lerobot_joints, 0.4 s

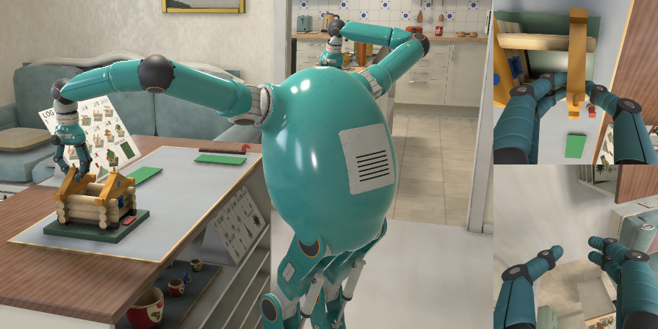R joints 69 113 -26 122 104 -90 9, 402 -394 286, 28 -11 -95, 83 52 19, 34, tips 0 -26 145, 12 25 147, -12 25 147. L joints 84 127 -90 84 -63 75 11, 267 691 161, 0 0 -100, 79 62 0, 17, tips 0 17 146, 12 -17 147, -12 -17 147. Torso joints 435. Base. Camera -1279 1148 669, 79 -54 -30, -57 -83 -1
{"right_j1.pos": 69.1, "right_j2.pos": 112.7, "right_j3.pos": -26.5, "right_j4.pos": 122.4, "right_j5.pos": 104.3, "right_j6.pos": -89.6, "right_j7.pos": 8.5, "right_grip.pos": 27, "right_thumb_x.pos": 0.0, "right_thumb_y.pos": -25.9, "right_thumb_z.pos": 145.4, "right_index_x.pos": 11.5, "right_index_y.pos": 24.7, "right_index_z.pos": 146.7, "right_middle_x.pos": -11.5, "right_middle_y.pos": 24.7, "right_middle_z.pos": 146.8, "left_j1.pos": 84.1, "left_j2.pos": 127.3, "left_j3.pos": -90.0, "left_j4.pos": 84.1, "left_j5.pos": -63.0, "left_j6.pos": 75.2, "left_j7.pos": 10.7, "left_grip.pos": 14, "left_thumb_x.pos": 0.0, "left_thumb_y.pos": 17.3, "left_thumb_z.pos": 145.6, "left_index_x.pos": 11.5, "left_index_y.pos": -17.0, "left_index_z.pos": 146.8, "left_middle_x.pos": -11.5, "left_middle_y.pos": -16.7, "left_middle_z.pos": 147.0, "t1.pos": 434.6, "forward.pos": 0.0, "left.pos": 0.0, "turn_left.pos": 0.0}

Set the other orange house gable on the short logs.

{"right_j1.pos": 69.2, "right_j2.pos": 112.7, "right_j3.pos": -26.5, "right_j4.pos": 122.4, "right_j5.pos": 104.3, "right_j6.pos": -89.6, "right_j7.pos": 8.5, "right_grip.pos": 27, "right_thumb_x.pos": 0.0, "right_thumb_y.pos": -26.5, "right_thumb_z.pos": 145.6, "right_index_x.pos": 11.5, "right_index_y.pos": 25.0, "right_index_z.pos": 146.8, "right_middle_x.pos": -11.5, "right_middle_y.pos": 25.0, "right_middle_z.pos": 146.8, "left_j1.pos": 84.1, "left_j2.pos": 127.3, "left_j3.pos": -90.0, "left_j4.pos": 84.1, "left_j5.pos": -63.0, "left_j6.pos": 75.1, "left_j7.pos": 10.7, "left_grip.pos": 24, "left_thumb_x.pos": 0.0, "left_thumb_y.pos": 27.5, "left_thumb_z.pos": 145.9, "left_index_x.pos": 11.5, "left_index_y.pos": -26.3, "left_index_z.pos": 147.0, "left_middle_x.pos": -11.5, "left_middle_y.pos": -26.5, "left_middle_z.pos": 147.2, "t1.pos": 434.7, "forward.pos": 0.1, "left.pos": 0.0, "turn_left.pos": 0.0}
